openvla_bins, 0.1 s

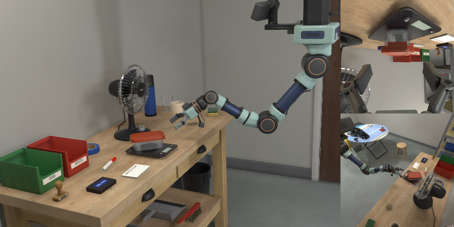R 11 56 2070, -81 58 -1, 20 27 -94, 96. Base. Camera 1574, -6 -96 -28

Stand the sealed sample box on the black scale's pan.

done
